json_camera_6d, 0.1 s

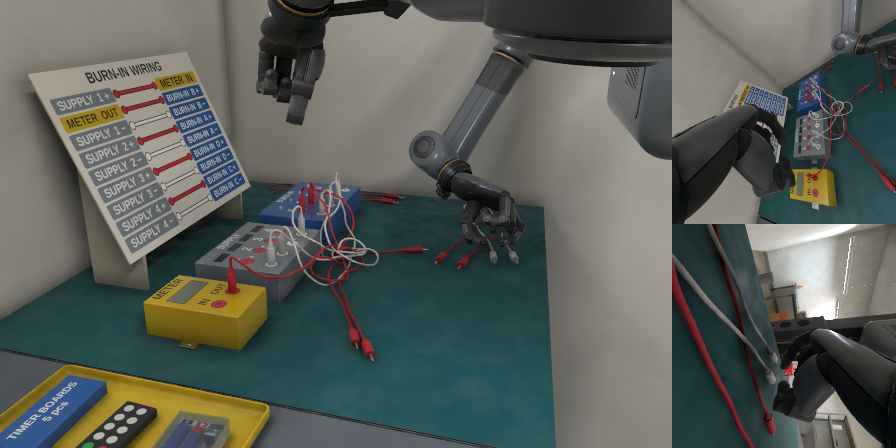R 272 37 1034, -8 90 -42, 93 -8 -35, 7, tips 17 30 107, 25 63 109, 6 44 75, -13 40 67. L -54 -124 708, -16 90 40, 21 42 -88, 7, tips 17 -30 108, 25 -63 109, 6 -44 75, -13 -40 66. Base. Camera 424, 0 -94 -35
{"right": {"position": [0.272, 0.037, 1.034], "rotation": [0.347, 0.418, 0.840, 0.935, -0.082, -0.345], "gripper": 0.007, "thumb": [0.017, 0.030, 0.107], "index": [0.025, 0.063, 0.109], "middle": [0.006, 0.044, 0.075], "ring": [-0.013, 0.040, 0.067]}, "left": {"position": [-0.054, -0.124, 0.708], "rotation": [0.964, 0.054, 0.260, 0.214, 0.422, -0.881], "gripper": 0.007, "thumb": [0.017, -0.030, 0.108], "index": [0.025, -0.063, 0.109], "middle": [0.006, -0.044, 0.075], "ring": [-0.013, -0.040, 0.066]}, "base": [0.000, 0.000, 0.000]}

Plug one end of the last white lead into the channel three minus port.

{"right": {"position": [0.268, 0.050, 1.039], "rotation": [0.330, 0.420, 0.845, 0.939, -0.057, -0.339], "gripper": 0.007, "thumb": [0.017, 0.030, 0.107], "index": [0.025, 0.063, 0.108], "middle": [0.006, 0.044, 0.074], "ring": [-0.013, 0.041, 0.066]}, "left": {"position": [-0.054, -0.123, 0.707], "rotation": [0.964, 0.054, 0.260, 0.214, 0.422, -0.881], "gripper": 0.007, "thumb": [0.017, -0.030, 0.108], "index": [0.026, -0.063, 0.109], "middle": [0.006, -0.044, 0.075], "ring": [-0.013, -0.041, 0.066]}, "base": [0.000, 0.000, 0.000]}
